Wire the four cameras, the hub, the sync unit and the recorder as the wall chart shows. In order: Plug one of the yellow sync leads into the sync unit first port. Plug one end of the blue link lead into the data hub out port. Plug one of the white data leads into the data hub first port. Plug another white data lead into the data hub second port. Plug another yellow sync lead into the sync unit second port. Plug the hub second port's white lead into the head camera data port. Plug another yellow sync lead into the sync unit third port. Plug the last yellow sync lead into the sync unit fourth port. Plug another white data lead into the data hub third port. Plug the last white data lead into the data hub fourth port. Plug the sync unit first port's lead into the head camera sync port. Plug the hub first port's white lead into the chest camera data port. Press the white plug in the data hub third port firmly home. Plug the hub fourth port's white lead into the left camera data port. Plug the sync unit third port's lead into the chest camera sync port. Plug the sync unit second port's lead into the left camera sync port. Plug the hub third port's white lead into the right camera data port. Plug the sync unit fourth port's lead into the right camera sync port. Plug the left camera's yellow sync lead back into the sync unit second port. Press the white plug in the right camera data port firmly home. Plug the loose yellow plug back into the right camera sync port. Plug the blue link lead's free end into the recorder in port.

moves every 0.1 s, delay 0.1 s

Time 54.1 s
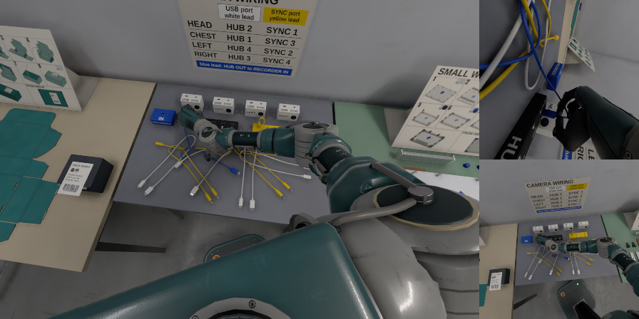C566 R453671379505547588401494509000t517538605i521553607m506545563r490542556l478542551e543610310 E482565

R503507496t501491503i498512501m500500507r500499506l501497507
R502502496t500491503i498513502m500500506r500499503
R500496495t500494501i497512502m500501504r500500502l500500504
R499489493t500498500i497509502m500500503r500500502l500500502
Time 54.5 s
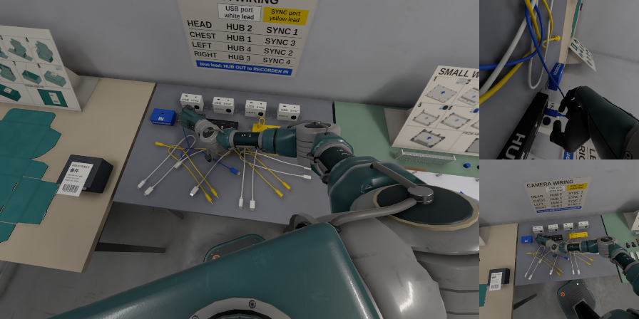C566 R454672378505548588401495509012t517528607i518566607m506544573r490541563l479539558e545610309 E482565

R498483490i497505501
R497483484498500500500t500501500i498502501r500500502
R495483481495502500500i499500500
R492486478491503501500i499499500r500499501
